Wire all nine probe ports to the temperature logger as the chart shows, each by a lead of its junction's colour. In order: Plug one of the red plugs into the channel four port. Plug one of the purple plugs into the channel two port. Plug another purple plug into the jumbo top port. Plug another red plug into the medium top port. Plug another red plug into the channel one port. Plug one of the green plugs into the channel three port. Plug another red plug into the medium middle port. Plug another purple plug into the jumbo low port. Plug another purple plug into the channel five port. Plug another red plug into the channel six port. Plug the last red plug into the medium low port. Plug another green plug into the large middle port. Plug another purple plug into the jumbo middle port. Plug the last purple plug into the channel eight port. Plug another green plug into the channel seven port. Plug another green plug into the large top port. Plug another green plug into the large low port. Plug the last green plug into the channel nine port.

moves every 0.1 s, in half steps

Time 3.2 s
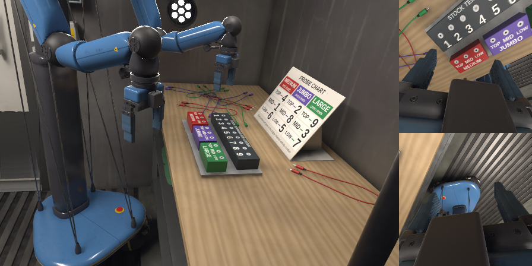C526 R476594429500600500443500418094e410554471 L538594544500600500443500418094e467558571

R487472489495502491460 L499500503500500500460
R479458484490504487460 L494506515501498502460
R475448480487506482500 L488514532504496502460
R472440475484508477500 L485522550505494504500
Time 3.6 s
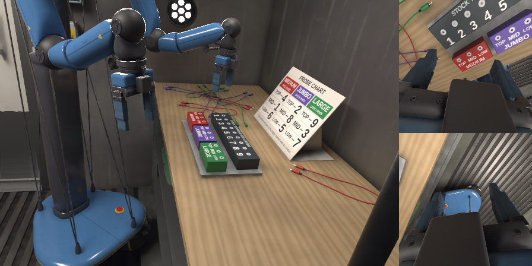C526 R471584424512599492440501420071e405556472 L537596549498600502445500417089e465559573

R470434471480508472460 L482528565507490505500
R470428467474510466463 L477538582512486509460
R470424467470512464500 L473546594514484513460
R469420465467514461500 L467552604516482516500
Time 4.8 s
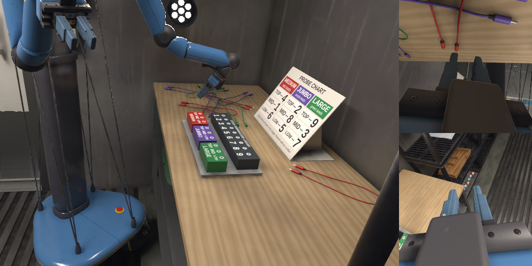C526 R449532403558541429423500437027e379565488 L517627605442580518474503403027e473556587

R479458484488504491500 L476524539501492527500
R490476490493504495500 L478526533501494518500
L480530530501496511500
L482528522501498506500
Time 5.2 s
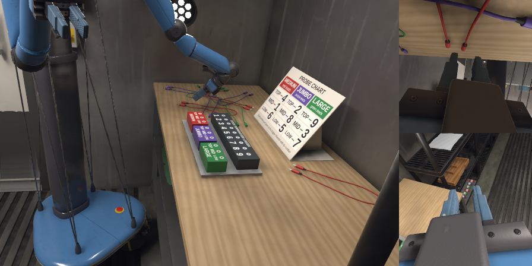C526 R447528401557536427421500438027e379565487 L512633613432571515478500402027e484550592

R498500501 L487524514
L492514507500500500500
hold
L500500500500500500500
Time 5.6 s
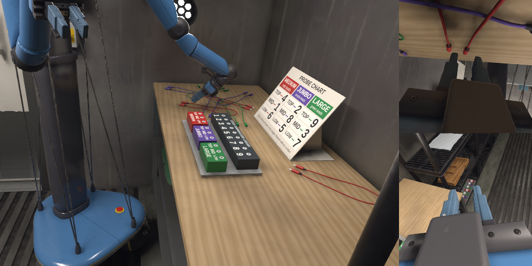C526 R446528401557536427421500438027e379565487 L511635614431571515478500402027e487548593

L500500500
hold
hold
hold
L473508506500502500500
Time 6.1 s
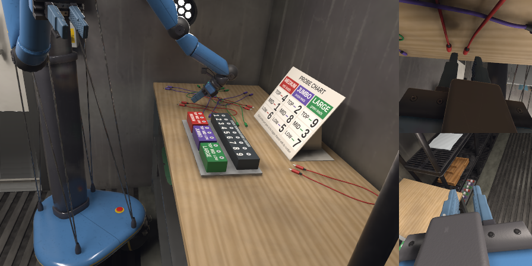C526 R447528401557536427421500438027e379565487 L511636614431571515478500402027e487548593

L448516509500506500500
L442524507500506500500
L453524506500504500500
L467524507
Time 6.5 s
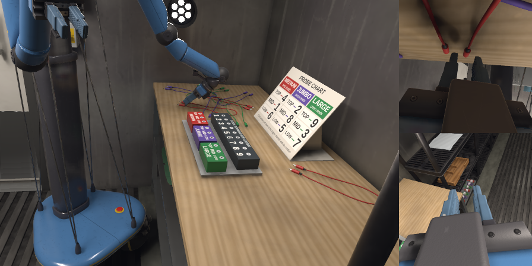C526 R446528401557536427421500438027e379565487 L501639615432571517475500403027e474556592

L480522505
L492516502
L496510500
hold
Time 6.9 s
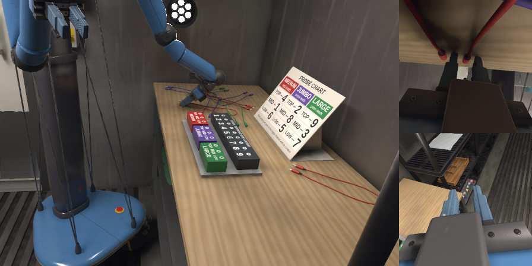C526 R447528401557536427421500438027e379565487 L497644616432571518475500403027e474556592

hold
L498500501500502500473
hold
L500500500500500500500
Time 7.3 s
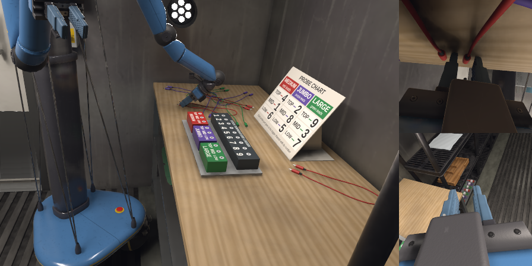C526 R446528401557536427421500438027e379565487 L497644616432571519474500403023e474556592

hold
hold
hold
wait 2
L502484496
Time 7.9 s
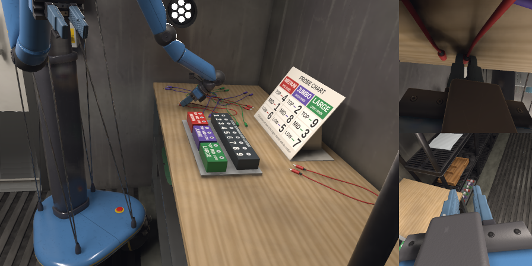C526 R446528401557536427421500438027e379565487 L497644616432571518474500403010e474556592

L506468490
L510460478503500494500
L518458467507502489500
L528460456512504481500
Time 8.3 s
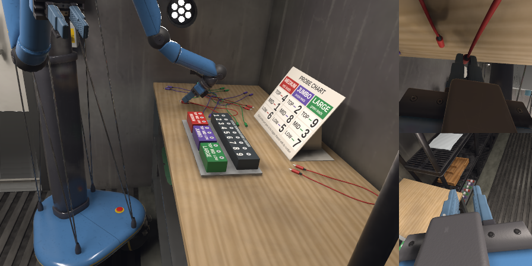C526 R447528401557536427421500438027e379565487 L500636612435574521474504404010e466559588

L537460447516504472500
L542460437518506462500
L547462432516506454500
L551464427514504448500
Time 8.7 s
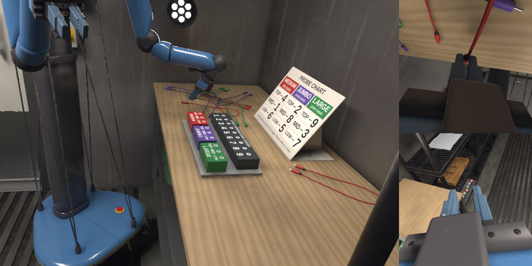C526 R447528401557536427421500438027e379565487 L509627599459585533473524407010e455563583

L555468423510504441500
L558470419506504437500
L559470418500504436500
L562472414491504436500
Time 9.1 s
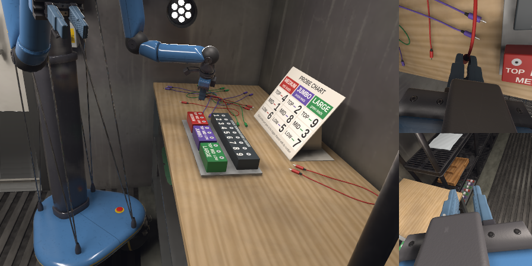C526 R446528401557536427421500438027e379565487 L521620581501592538485538409010e444565581

L561474413484506435500
L561476408478506437500
L560478406472506442500
L559480405469508449500
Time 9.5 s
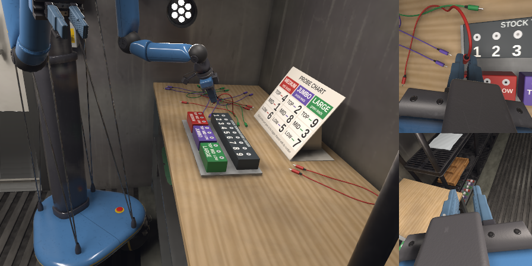C526 R446528401557536427421500438027e379565487 L534615561544587524498528404010e437565582

L558484403467510454500
L552492406469510462500
L546498414472508470500
L540508429479506480500
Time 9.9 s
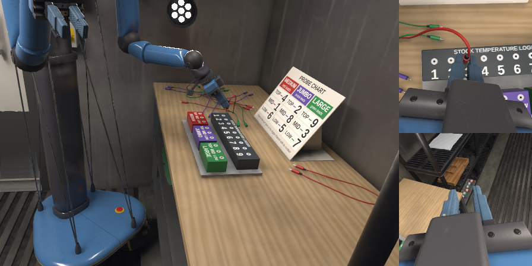C526 R446528401557536427421500438027e379565487 L544613543566575505497509400010e437565581

L531518446486504487500
L519526464
L508528482
L502516492
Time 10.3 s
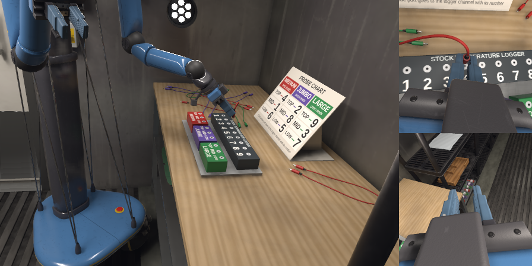C526 R447528401557537427421500438027e379565487 L550618533572570497496500400010e442565578

L501504497500502500500
hold
hold
hold
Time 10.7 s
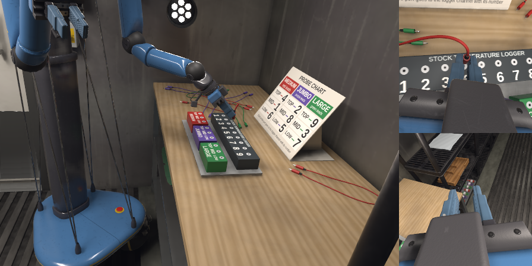C526 R446528401557536427421500438027e379565487 L550619532572570496495500400010e442565578

hold
L496510498
L495520496
L495522496
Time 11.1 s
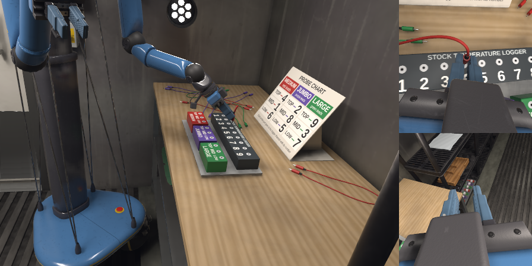C526 R446528401557536427421500438027e379565487 L550621532572570497495500400010e442565578

L499520498
L500518500
L500514500
L500512500
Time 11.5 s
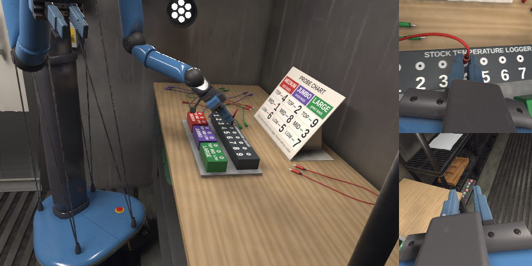C526 R446528401557536427421500438027e379565487 L550625532572570496495500400010e443565577

L500510500
hold
hold
hold
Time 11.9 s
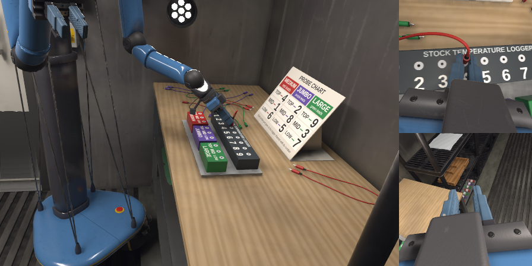C526 R446528401557536427421500438027e379565487 L550626532572569496495500400010e443564577

L498510501
L497520502
L491528505501500506500
L489532509503500510500
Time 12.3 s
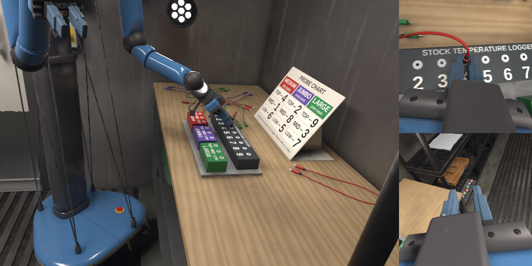C526 R446528401557536427421500438027e379565487 L549628532572569496495500400010e444564577

L487536510
L487538510504498511500
hold
L487534510
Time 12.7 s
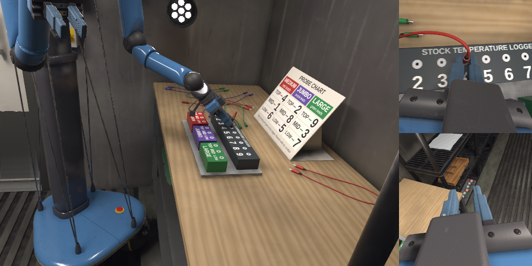C526 R446528401557536427421500438027e379565488 L549628532572569497495501400010e444564577

L492522507501500506500
L499508503499500503500
L501504502499500503500
L501504502500500500500
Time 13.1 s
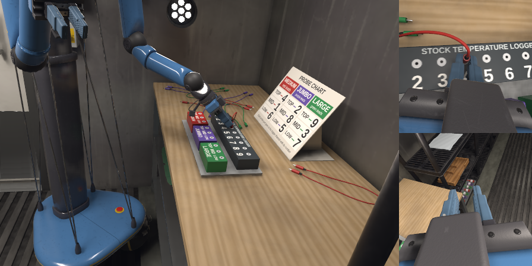C526 R446528401557536427421500438027e379565487 L549629532572570496495500400010e444565577

hold
hold
L500500500
hold
hold
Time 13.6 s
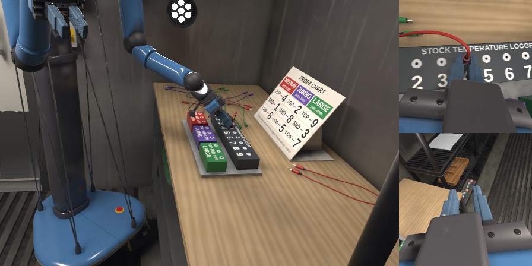C526 R446528401557536427421500438027e379565487 L549629532572570496495500400010e444564577

hold
hold
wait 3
L500498500500500500517
hold
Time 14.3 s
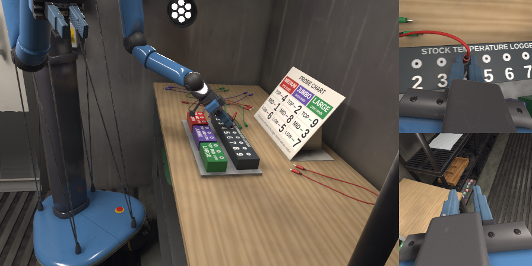C526 R447528401557536427421500438027e379565487 L549629532571570496495500400010e444564577

hold
hold
hold
hold
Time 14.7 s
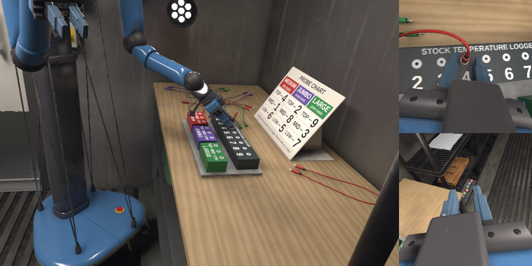C526 R446528401557536427421500438027e379565487 L549628532572570496495500400027e444564577

hold
L489492501
L473478501
L471464502500498500500
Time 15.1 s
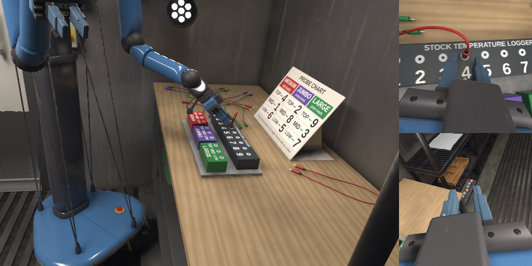C526 R447528401557537427421500438027e379565487 L546625532572570496495500400027e441565579

L482452505499498503500
L488440511498492508500
L490434522496482514500
L489436538494474522500
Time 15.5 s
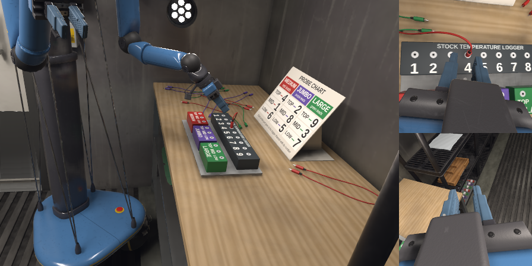C526 R446528401557536427421500438027e379565487 L543612536566575501504498400027e438565581

L489442557491468528500
L489454573486464533500
L488470585485460534500
L486484589481458536500
